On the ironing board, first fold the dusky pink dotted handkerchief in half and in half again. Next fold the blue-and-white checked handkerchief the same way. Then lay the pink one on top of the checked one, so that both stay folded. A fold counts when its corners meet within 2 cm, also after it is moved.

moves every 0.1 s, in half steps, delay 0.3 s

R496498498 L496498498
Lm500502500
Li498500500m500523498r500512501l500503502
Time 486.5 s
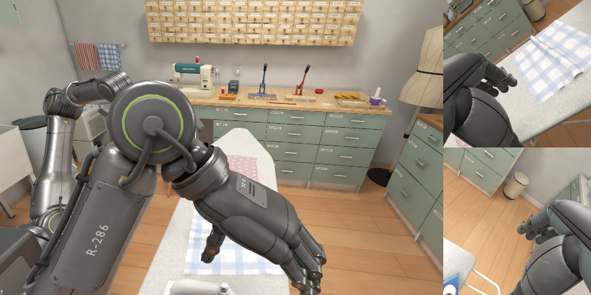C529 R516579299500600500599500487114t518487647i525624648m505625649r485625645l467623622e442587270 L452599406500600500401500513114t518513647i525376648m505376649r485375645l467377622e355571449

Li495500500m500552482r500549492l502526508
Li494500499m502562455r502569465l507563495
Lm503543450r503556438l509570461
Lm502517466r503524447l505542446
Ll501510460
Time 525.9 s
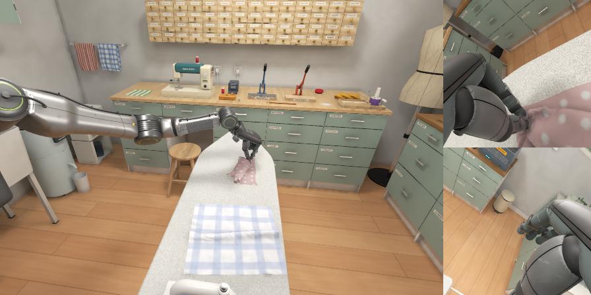C529 R516479299500600500599500487114t518487647i525624648m505625649r485625645l467623622e442488270 L537643480498599516403503475000t518451649i519436650m508446574r488449567l474450561e428595448

L497496501489452495500
L496496500489452495500
L496496500489452495500
L497496501489454495500
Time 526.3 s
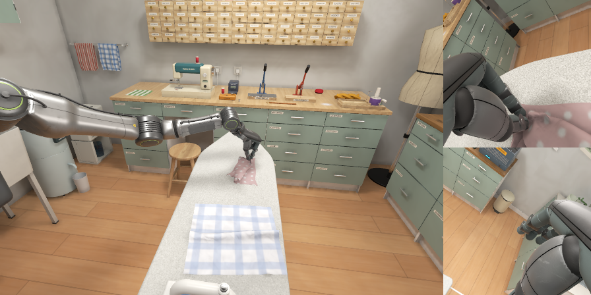C529 R516479299500600500599500487114t518487647i525624648m505625649r485625645l467623622e442488270 L537643480498600509413503450000t518451649i519436650m508446574r488449567l474450561e430596446

L497496501491458496500
L496496498493470497500
hold
L496496498
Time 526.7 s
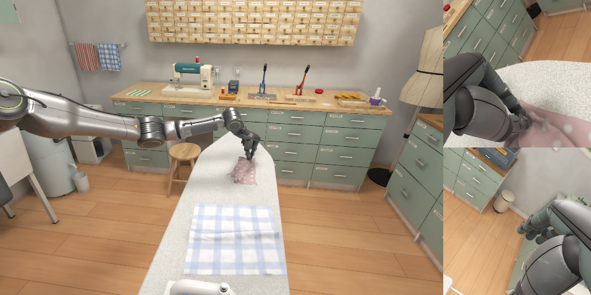C529 R516479299500600500599500487114t518487647i525624648m505625649r485625645l467623622e442488270 L537643480499600502429501430000t518451648i519436650m508446574r488449567l474450561e432596444

hold
hold
hold
L486484496508508506500
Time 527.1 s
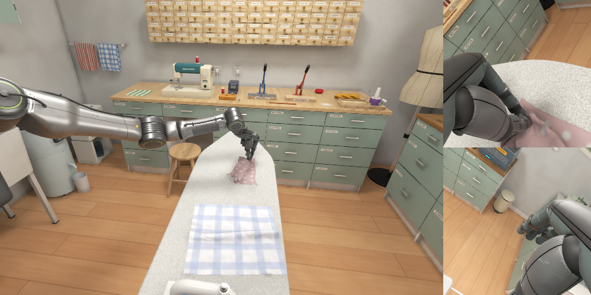C529 R516479299500600500599500487114t518487647i525624648m505625649r485625645l467623622e442488270 L537643480500600500436500423000t518451648i519436650m508446574r488449567l474450561e434596443

L474472495518518514500
L462460496523528521500
L458456497528532526500
L456456496528534526500
L456460496530534526500
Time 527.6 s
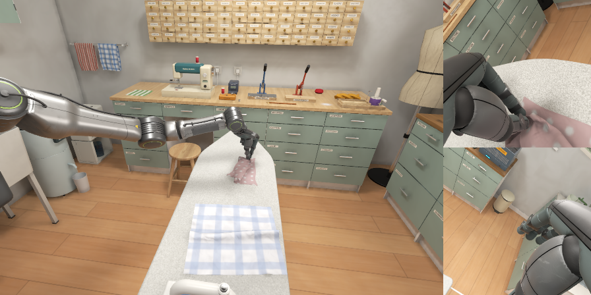C529 R516479299500600500599500487114t518487647i525624648m505625649r485625645l467623622e442488270 L535641480496600505432501426000t518451648i519436650m508446574r488449567l474450561e433596443

L460466496531534525500
L463472495534534522500
L466480494535534520500
L468484494536532518500
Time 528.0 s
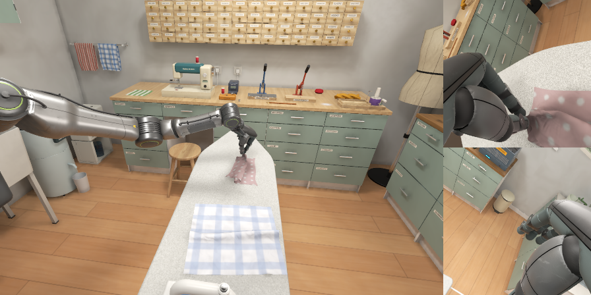C529 R516479299500600500599500487114t518487647i525624648m505625649r485625645l467623622e442487270 L528635480485596522420501440000t518451648i519436650m508446574r488449567l474450561e430597446

L468488494536532518500
L469490495537532516500
L469492495537532516500
L471492496533530515500
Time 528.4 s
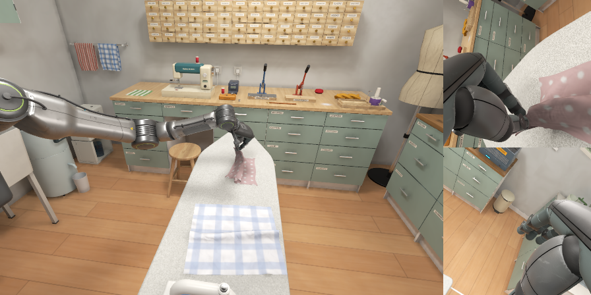C529 R516479299500600500599500487114t518487647i525624648m505625649r485625645l467623622e442487270 L523632481481588542410502456000t518451648i519436650m508446574r488449567l474450561e425600447

L477494497524522511500
hold
L492496499505504502500
L496496498
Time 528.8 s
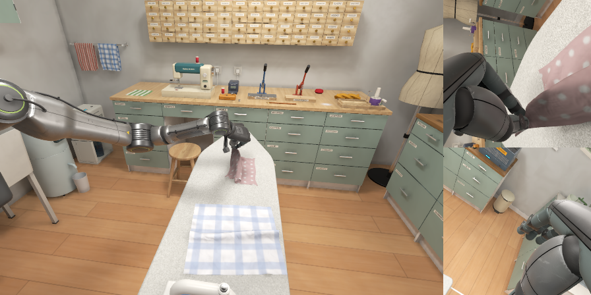C529 R516479299500600500599500487114t518487647i525624648m505625649r485625645l467623622e442487270 L519630481483577561404501472000t518451648i519436650m508446574r488449567l474450561e420604448

hold
hold
hold
L482498501500494500500
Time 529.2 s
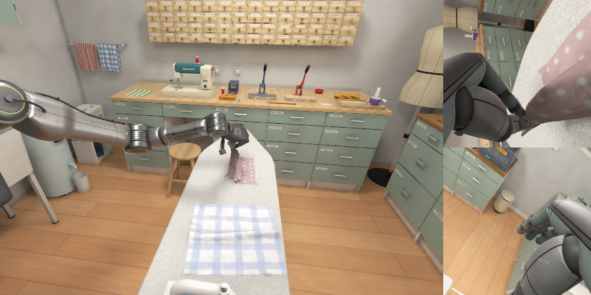C529 R516479299500600500599500487114t518487647i525624648m505625649r485625645l467623622e442487270 L518630481483574565403500475000t517451648i519436650m508446574r488449567l474450561e418606448

L467500501500490500500
L453500503500484500500
L448500503500484500500
L448500503500482500500
L451500502500484500500
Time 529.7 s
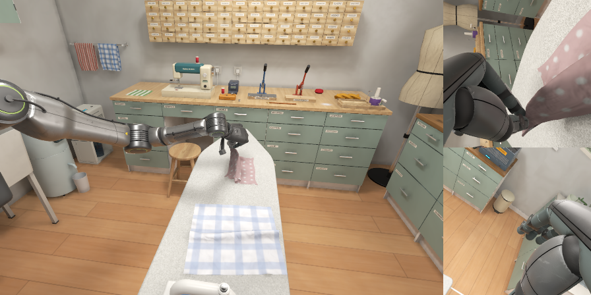C529 R516479299500600500599500487114t518487647i525624648m505625649r485625645l467623622e442487270 L516630481482574564404500473000t517451648i519436650m508446574r488449567l474450561e417606449

L464500502500488500500
hold
hold
hold
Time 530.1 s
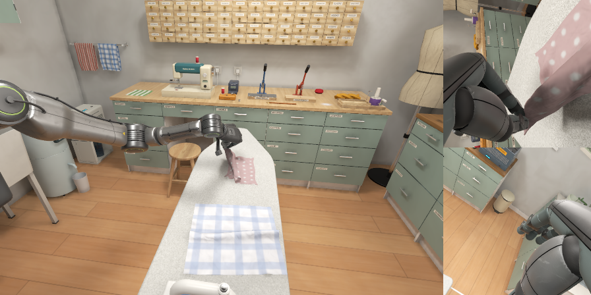C529 R516479299500600500599500487114t518487647i525624648m505625649r485625645l467623622e442487270 L508631482476574563406500465000t517451648i519436650m508446574r488449567l474450561e413607451

hold
hold
hold
hold
hold
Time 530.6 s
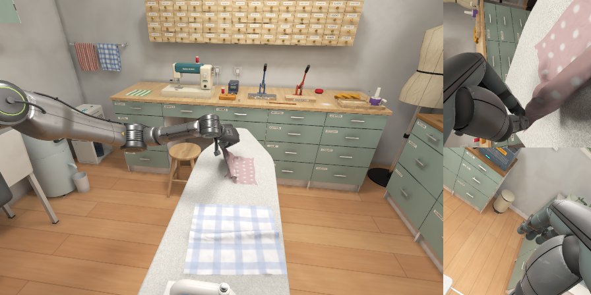C529 R516479299500600500599500487114t518487647i525624648m505625649r485625645l467623622e442487270 L506631482475574562408500462000t517451648i519436650m508446574r488449567l474450561e412607451

L490502502489494495500
L482508507479488488500
L472514514468482484500
L467518516461480479500
L466520518458480477500
L466522518456480476500
L469522517458480477500
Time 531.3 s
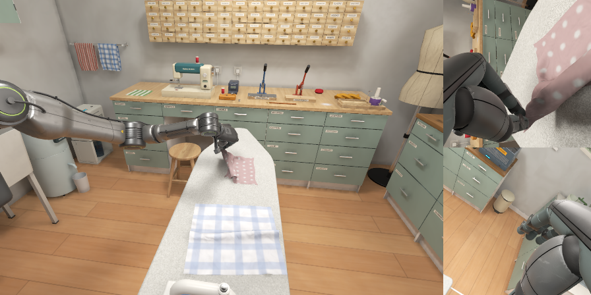C529 R516479299500600500599500487114t518487647i525624648m505625649r485625645l467623622e442487270 L504633483475580554409500458000t517451648i519436650m508446574r488449567l474450561e410604454

L469522517458480477500
L469528517460482476500
L468532519463484475500
L470536519464484473500
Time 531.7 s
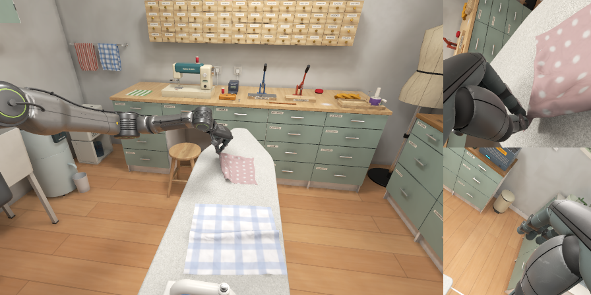C529 R516479300500600500599500487114t518487647i525624648m505625649r485625645l467623622e442487270 L499637484481593533415501448000t517451648i519436650m508446574r488449567l474450561e401597463

L472534518466486474500
L479524513475490482500
L487512505485494489500
hold
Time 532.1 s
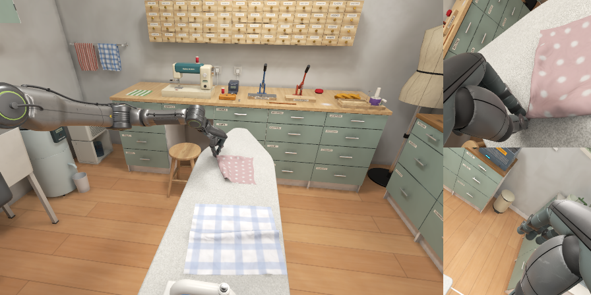C529 R516479299500600500599500487114t518487647i525624648m505625649r485625645l467623622e442487270 L496643486492599512420500440000t517451648i519436650m508446574r488449567l474450561e392590469

hold
hold
hold
Lt502485495i503517494
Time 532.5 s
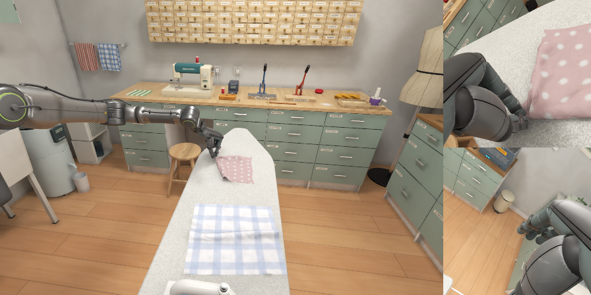C529 R516479299500600500599500487114t518487647i525624648m505625649r485625645l467623622e442487270 L494646487500600500423500437000t517451648i519436650m508446574r488449567l474450561e386587472

Lt502493497i502509497m500501503r500501502l501501502
Lt501508499i500493499m500502508r500501505l502504504
Lt500518500i498483500m500499509r500501507l501502508
Lt500520500i498480500m500503506r500501505l500501507
L498498499i498481499m500502505
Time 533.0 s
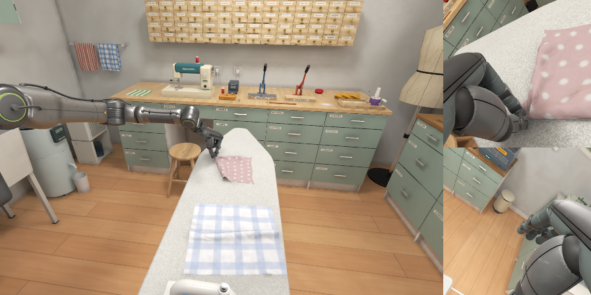C529 R516479299500600500599500487114t518487647i525624648m505625649r485625645l467623622e442487270 L494646487500600500423500436000t517451648i520436650m508447575r488450567l474451561e386587472

Lt500505500i498487499m500501504r500500502l500500502
Li499492499r500500502
Lt500499500i500500501m500499502r500500502
Li500505501r500500502
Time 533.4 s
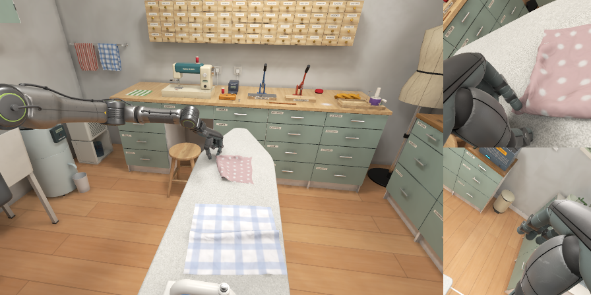C529 R516479299500600500599500487114t518487647i525624648m505625649r485625645l467623622e442487270 L494646487500600500423500436019t518470648i518419649m508450585r488451574l475453570e386587472

hold
L496498498i500506500r500501502
Li501505500
Li501505500
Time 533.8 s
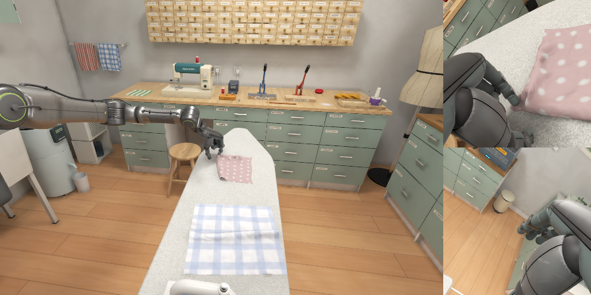C529 R516479299500600500599500487114t518487647i525624648m505625649r485625645l467623622e442487270 L494646488500600500423500436023t518471648i517413649m508449588r488451577l474453570e386587472

hold
Li500504499
L496496498
L496484500
L494468504i500501500
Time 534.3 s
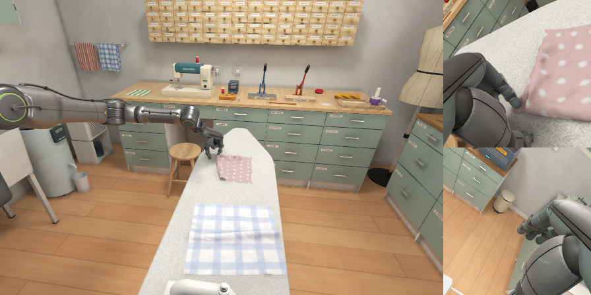C529 R516479299500600500599500487114t518487647i525624648m505625649r485625645l467623622e442487270 L494646488500600500423500436019t518471648i518419649m508449588r488452579l475453570e386587472

L489454510500498500500i500499500
L483448519500494500500i500498500
L477452527500492500500
L476460529500490500500
L481474522
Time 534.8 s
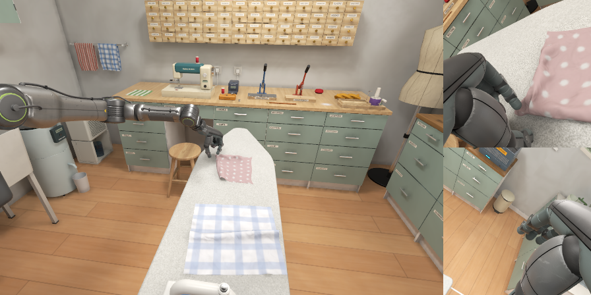C529 R516479299500600500599500487114t518487647i525624648m505625649r485625645l467623622e442487270 L493643488500600500423500436019t518471648i518420649m508449588r488452579l475453570e386584473

hold
hold
hold
hold
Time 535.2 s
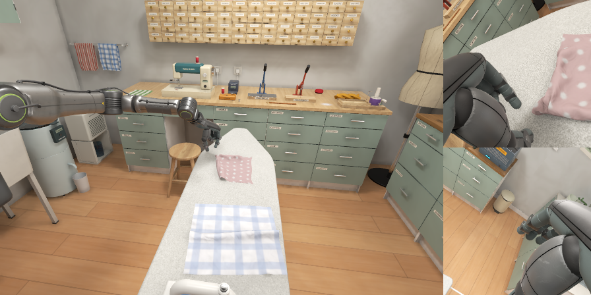C529 R516479299500600500599500487114t518487647i525624648m505625649r485625645l467623622e442487270 L490637492500600500426500433019t518471648i518419649m508448588r488452579l475453570e383576476

hold
L502496481500508500500t500497500i500502500
L506498461500516500500t500495500i500503500
L514500434500528500500i500503500
L520500415500536500500t500496500i500503500
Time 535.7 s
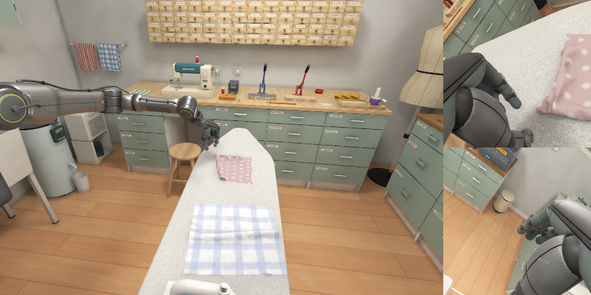C529 R516479299500600500599500487114t518487647i525624648m505625649r485625645l467623622e442487270 L490637493500600500426500432019t518471648i518419649m508448588r488452579l475453570e383575477

L526500402500544500500t500501500i500499500
L528500397500546500500t500497499i500503499m500500499r500500499
L527500394500548500500t500500501i499500500m499500500r499500500
L528500392498548499500t500501500i499498500
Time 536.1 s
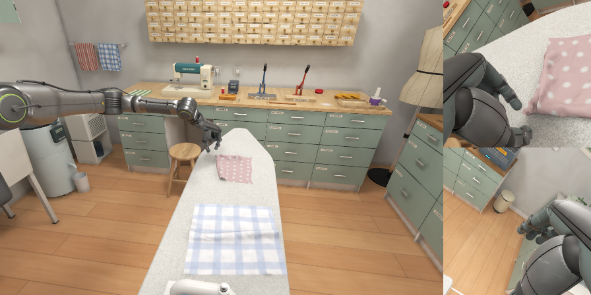C529 R516479299500600500599500487114t518487647i525624648m505625649r485625645l467623622e442487270 L492637486499600500419500441013t518465648i518422649m508448588r488452579l475453570e384577476

L527500394498546499500t500496499i500503500m500500499r500500499
L526500398498544499500t500499500i500500501m500499500r501500500
L521498413498538499500t500501500
L516498430498530499500t500496499i500504499m500500499r500500499
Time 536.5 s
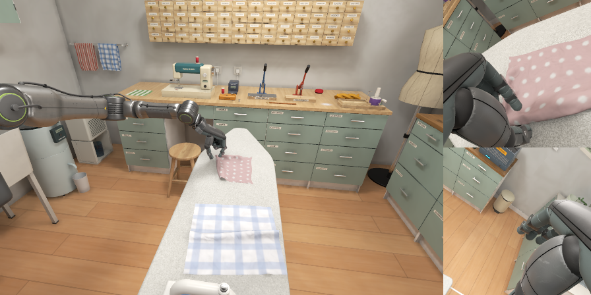C529 R516479299500600500599500487114t518487647i525624648m505625649r485625645l467623622e442487270 L497638470499600501407499463012t518465648i518422649m507448588r488452578l474453570e387583473

L510498457501520498500t500501500i500503499m500500501r499500500
Lt500498500i500504499m500501500
L500496491t501495499i501506499m500500498r500499498l500500498
Lt501490497i501510497m500500496r500500496l501500497
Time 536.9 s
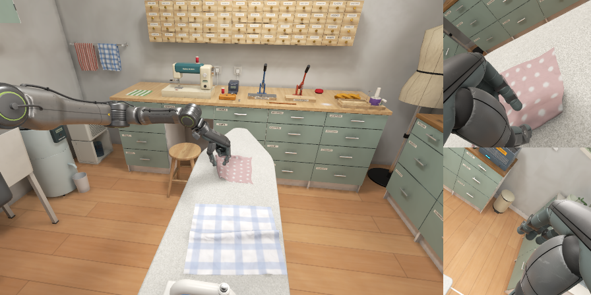C529 R516479299500600500599500487114t518487647i525624648m505625649r485625645l467623622e442487270 L501638456499600500401499484010t518463647i518423649m507448588r489452578l475453570e391590470

Lt499504501i499497501m500500501r500500501l501500501
Lt499507502m500500503l500500502
L497500497500498500500t500508502i499492502
L501510483499494497500
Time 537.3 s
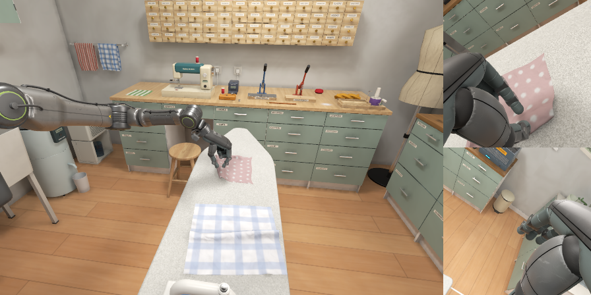C529 R516479299500600500599500487114t518487647i525624648m505625649r485625645l467623622e442487270 L502638453500600501401500489000t519457646i519431647m507448585r488452576l475453569e392591469

L504522467500492496500t500502500
L504532462500492496500
L503534469502492496500
L500534480
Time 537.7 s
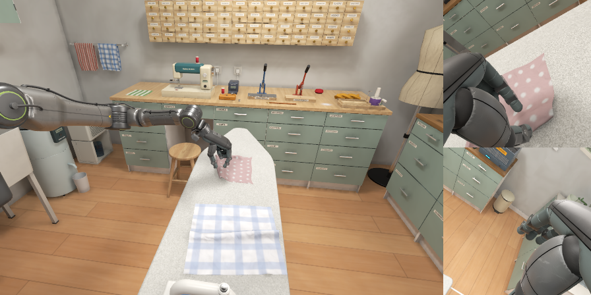C529 R516479299500600500599500487114t518487647i525624648m505625649r485625645l467623622e442487270 L502638453500600501401500488011t518465648i518424649m508448588r488452578l474453571e392592469

L499532488
L496522494
L496512498
hold
